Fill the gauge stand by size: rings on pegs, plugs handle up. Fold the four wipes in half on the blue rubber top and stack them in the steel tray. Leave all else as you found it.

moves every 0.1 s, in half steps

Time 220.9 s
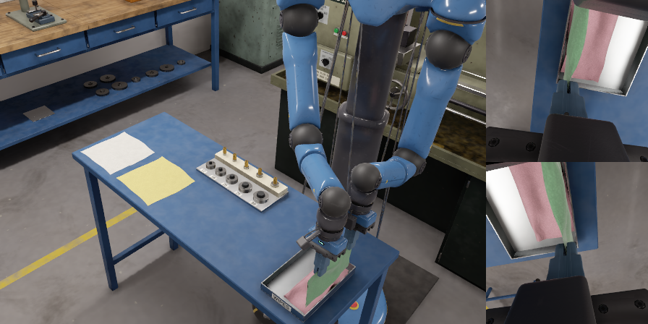C537 R557757464495599491572497430002e555705556 L581756488495599490428503570002e637724556

hold
hold
hold
hold
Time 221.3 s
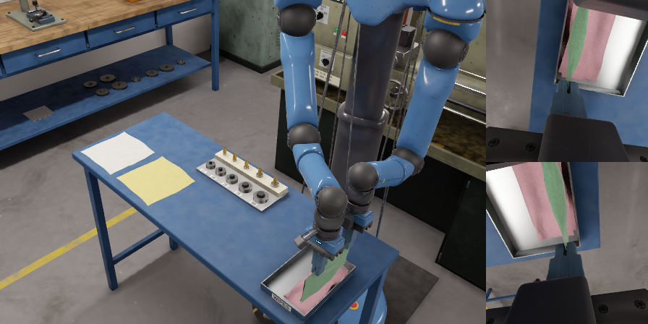C537 R556757464495599491572497430002e555705556 L580756488495599490429503570002e637724556

hold
hold
hold
R501474489
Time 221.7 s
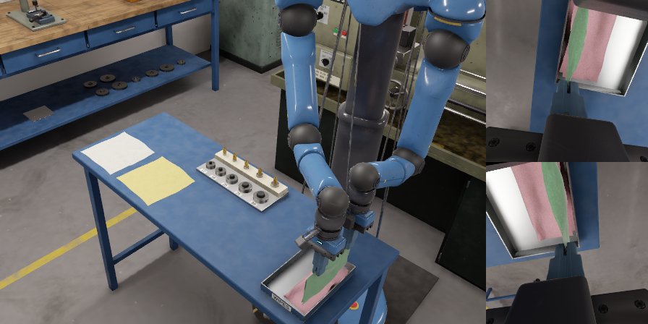C537 R556757464495599491572497430002e555705556 L580756488495599490429503570002e637724556

hold
hold
hold
hold
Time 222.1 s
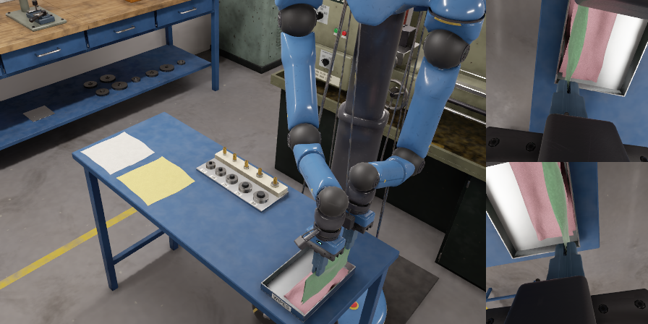C537 R556757464495599491572497430002e555705556 L580756488495599490429503570002e637724556

hold
hold
R505476488 L503506503
R507480486 L504510502502500499500
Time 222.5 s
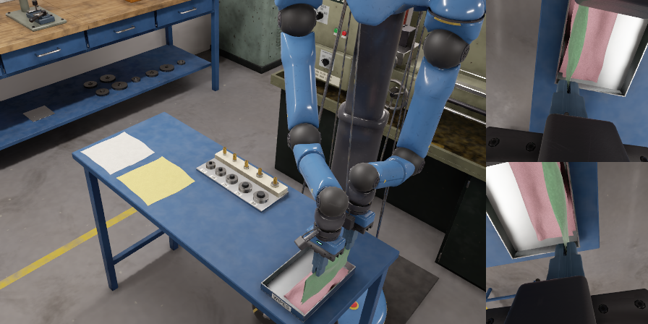C537 R556757464495599491572497430002e555705556 L580756488495599491429503570002e637724556

R508484482 L506516500
R510490481 L507522499502500499500
R510492481490500498500 L507530502
R507494483 L504530505503500500500
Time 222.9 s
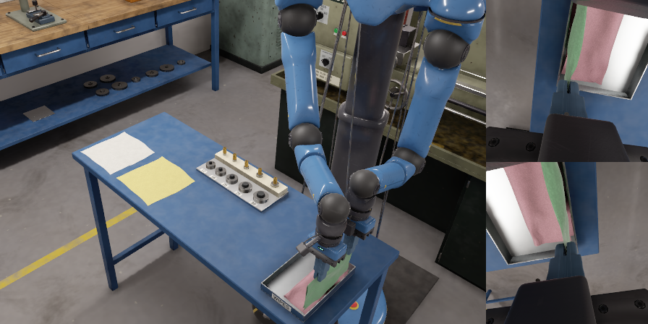C537 R557762463496600492572498430002e555704555 L582761487496600492429503570002e638724556

R499492490 L496528511
R490490495490500498500 L489524518
R487488498 L486524520502500499500
R489486496489500499500 L485524519
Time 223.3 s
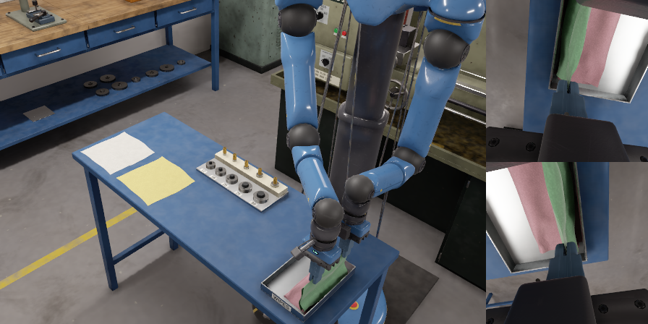C537 R555767467496600493571498430002e554705557 L579767490497600494429502570002e638725557

R488486495 L485522519
R486486496490500501500 L486522520503500500500
R487486498 L484520522
R487486498492498499500 L483520520502500499500
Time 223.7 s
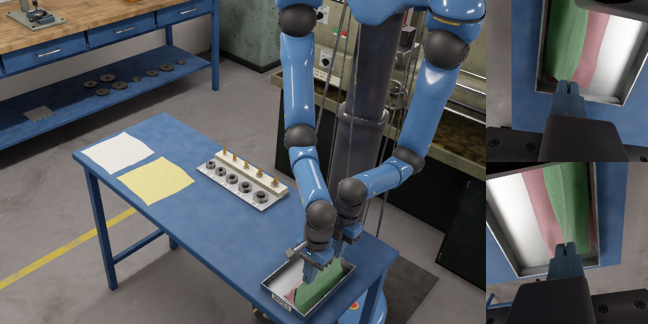C537 R551772470496600494571499430002e552708560 L575771494497600495429501570002e638725558

R486488499 L483522520502500499500
R486488496 L486522520
R486488493 L487520519503500500500
R489486494492500499500 L489518518
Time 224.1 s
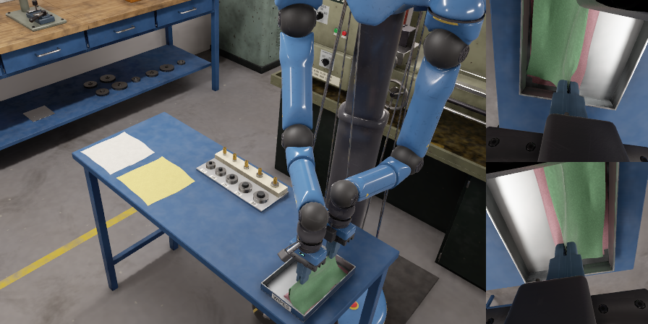C537 R548776473497600495572499430002e551710563 L572775497498600497429500570002e637725558

R492486494 L489518515502500499500
R492486491 L491518514
R491484489490500501500 L491518514502500499500
R491484489 L492518515
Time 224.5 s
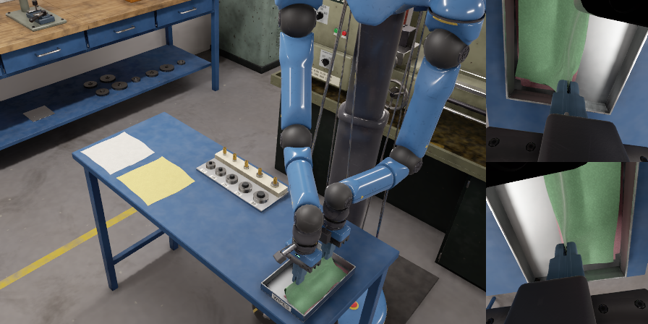C537 R545779476497600496572500430002e550711564 L570779499499600498429500570002e636724557

R492486488 L491518514503500500500
R492484488 L493518514
R495480486492500499500 L494512511
R497476481 L495508510502500499500
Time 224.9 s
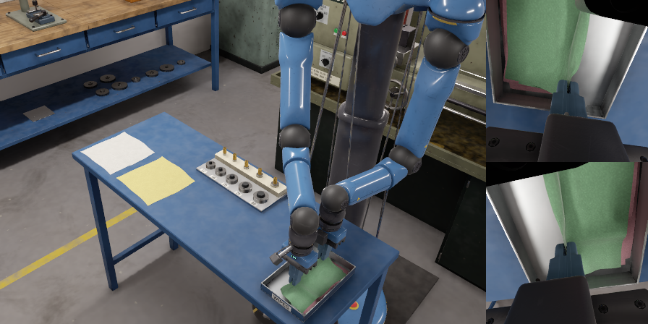C537 R544783478497600498572500430002e549711565 L568782501499600500429499570002e635724557

L500506506
hold
hold
hold
R500466479 L498502507
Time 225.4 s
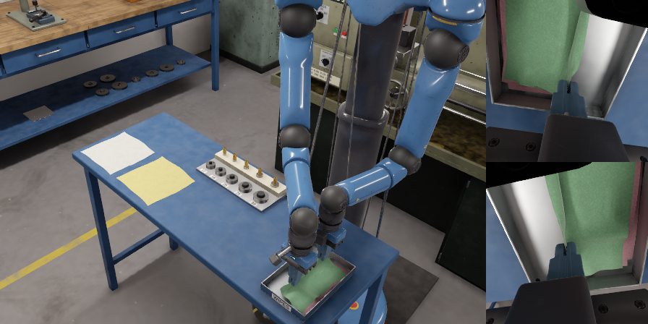C537 R543783478497600498572501430002e549711565 L568782502499600500429499570002e635724557

R497468481 L495502507
R496468483 L495502507
R496468483490500501526 L495502510500500500526
R497470484
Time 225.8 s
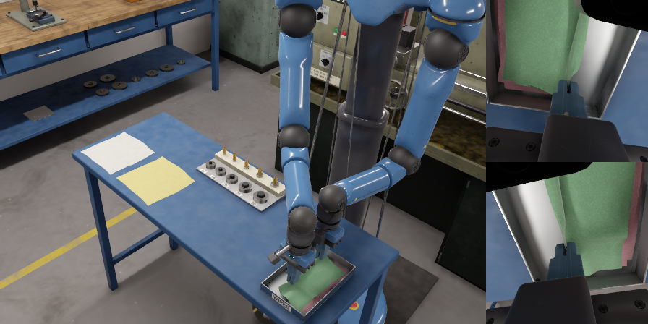C537 R542783479497600498571501430002e548712566 L566782503499600500429499570002e634724557

R498470483 L497500508
R497470484 L497500508
R495472486 L495502510
R492474488 L494502511
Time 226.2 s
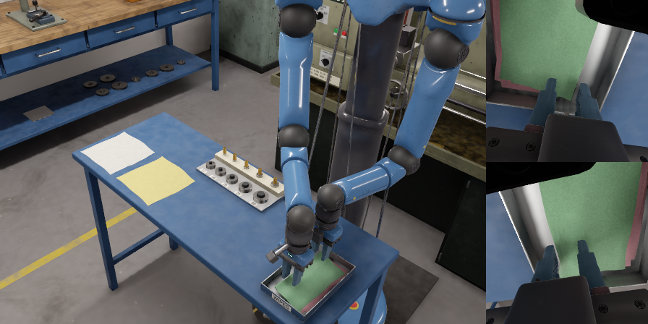C537 R541783480497600498572501430028e548713567 L565782504499600500429499570028e634724557

R494474490 L492502512
R494474490 L492502512
R494474490 L494502511
R496476490 L495502510
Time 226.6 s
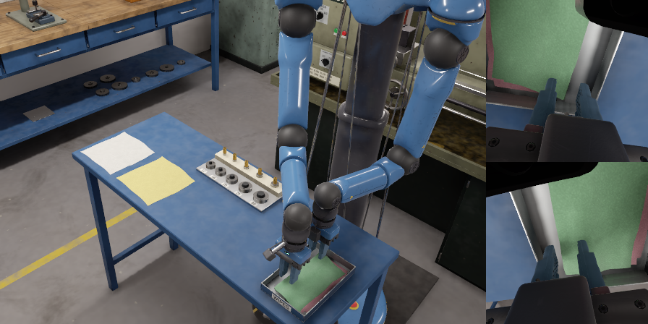C537 R539783482497600497572500430028e547714569 L564782505499600500429499570028e633724557

R498476489493500501500
L500502506
R500476484
hold
hold
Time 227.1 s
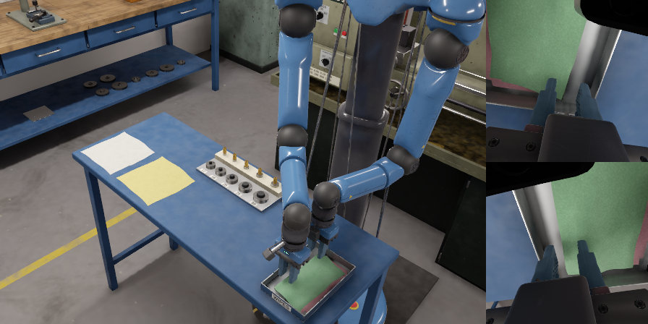C537 R539783482497600498571501430028e547714570 L563782506499600500429499570028e633724557

R501470486 L501494504
R501462486 L501484504
R501450489493500501500 L501472504
R502440490494500500516 L501460504500500500516
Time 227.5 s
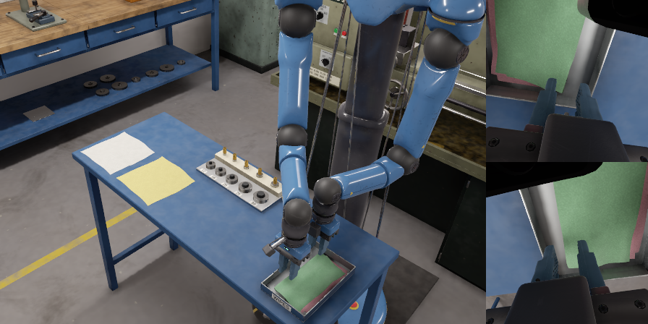C537 R539778482497600498571501430028e547714570 L563777506499600500429499570028e633724557

R504436489 L503454500
R504440489493504501500 L506458498499502498500
R499458493496514501500 L512474495499514498500
R492476499497524500500 L515492493500526500500
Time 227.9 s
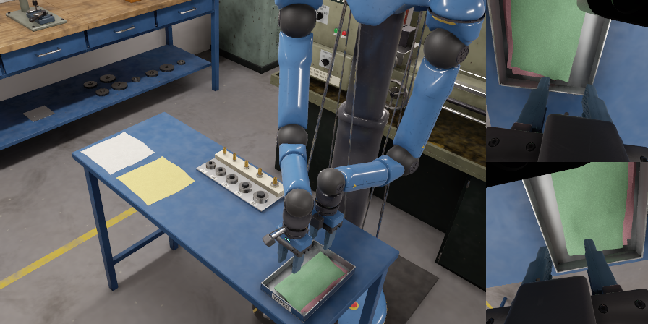C537 R539770482497600498566501425044e547714570 L565769504499600500434500575044e633724556

R488484505494530500500 L515502490500530500500
R489488509494532500500 L515502490500532500500
R489490509497532500500 L515502490500532500500
R491492511497532500500 L514502488500532500500
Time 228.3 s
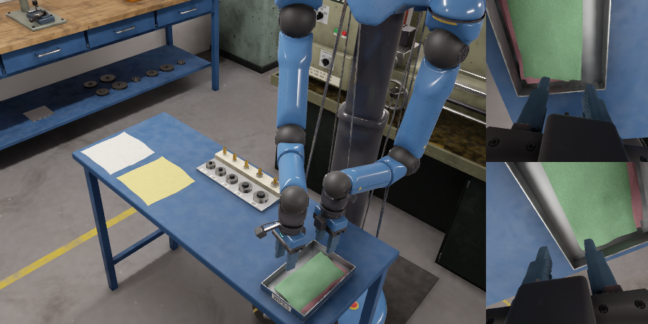C537 R536770485497600499546500411044e546715572 L568769501499600501454499589044e634724556

R494492511497532500500 L512502487500532500500
R495492512497530500500 L511502485499530498500
R495492515497530500500 L511502482499530498500
R495494518499532498500 L511502482500532500500
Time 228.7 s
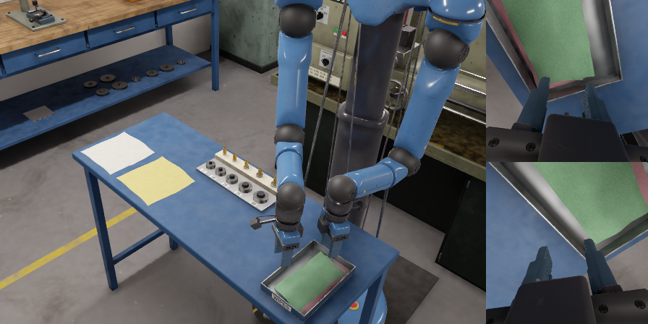C537 R534770489498600500523500403044e546717575 L571769496500600501477499597044e633724555

R496496517499532498500 L510502484500532500500
R499498517497532500500 L507502483498532501500
R500498518500530500500 L505502482498532501500
R500500521500530500500 L504502480500530500500
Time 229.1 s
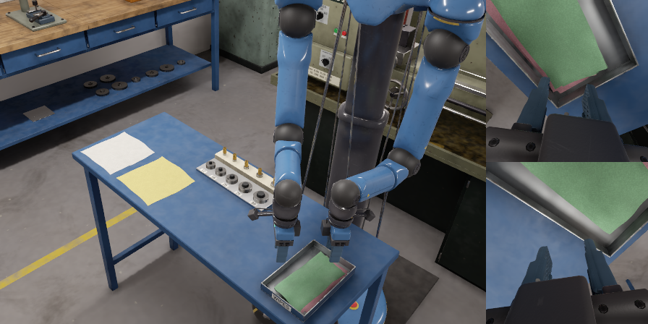C537 R533770493499600501498501400044e546718578 L572769492499600501502499600044e633724553

R501500520500532500500 L504504480500532500500
R504502520500532500500 L504504480499532498500
R506502522499532498500 L503502479497532500500
R507502523499532498500 L500502479500530500500
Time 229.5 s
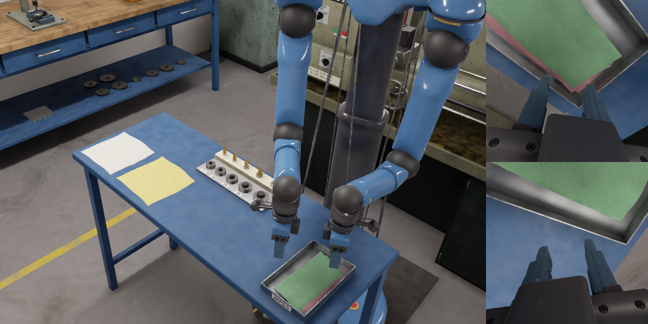C537 R534770497500600500473500404044e546720582 L573770486500600501527499596044e631723550

R506504522500528500500 L498504483500528500500
R507504518500522500500 L499504487500524500500
R506504513500516500500 L501504492500516500500
R505504509500510500500 L499502496498510501500
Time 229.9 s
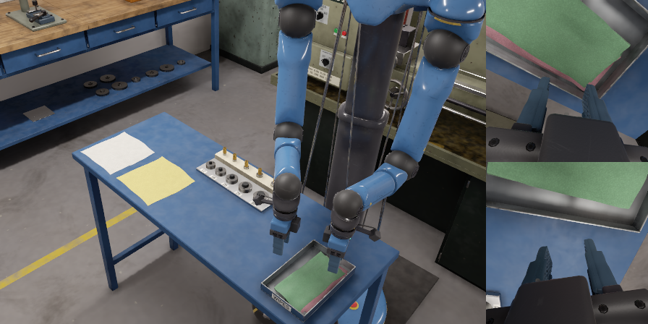C537 R535770500500600500458500409044e546721585 L572770483500600501541499591044e629722548

L500502500
hold
R503500503
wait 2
R503502503
hold
R504504505
